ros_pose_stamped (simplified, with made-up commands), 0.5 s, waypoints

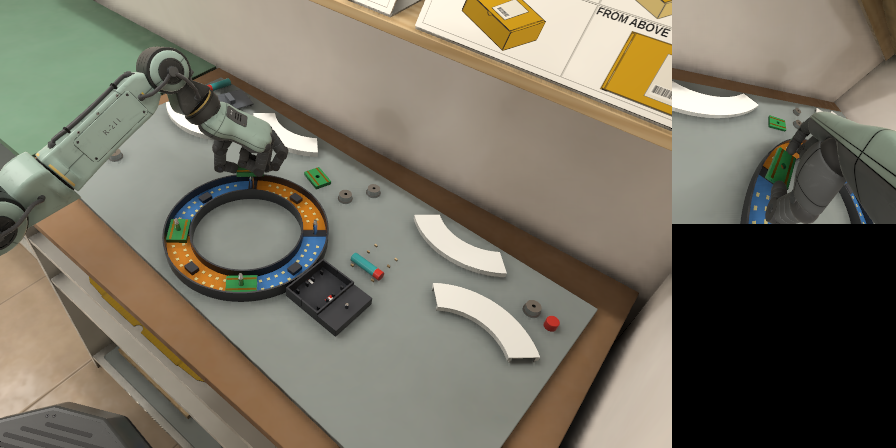R 568 -353 824, 0 0 -100, 27 -96 0, 29, tips 21 23 131, 22 88 131, 8 54 76, -14 52 68. Base. Camera -176 -660 1510, 68 12 -72, 22 -97 5
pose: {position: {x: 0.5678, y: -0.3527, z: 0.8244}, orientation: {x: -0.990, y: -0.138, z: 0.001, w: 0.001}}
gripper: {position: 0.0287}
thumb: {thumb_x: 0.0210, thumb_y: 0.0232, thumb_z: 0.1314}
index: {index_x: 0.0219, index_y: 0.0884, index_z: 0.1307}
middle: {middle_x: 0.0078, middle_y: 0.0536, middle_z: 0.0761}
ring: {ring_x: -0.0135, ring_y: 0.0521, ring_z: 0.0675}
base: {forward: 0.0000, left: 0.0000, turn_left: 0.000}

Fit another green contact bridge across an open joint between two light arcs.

pose: {position: {x: 0.5677, y: -0.3530, z: 0.8151}, orientation: {x: -0.991, y: -0.131, z: -0.003, w: 0.016}}
gripper: {position: 0.0134}
thumb: {thumb_x: 0.0230, thumb_y: 0.0322, thumb_z: 0.1284}
index: {index_x: 0.0229, index_y: 0.0814, index_z: 0.1297}
middle: {middle_x: 0.0078, middle_y: 0.0536, middle_z: 0.0760}
ring: {ring_x: -0.0135, ring_y: 0.0522, ring_z: 0.0676}
base: {forward: 0.0002, left: 0.0000, turn_left: 0.000}
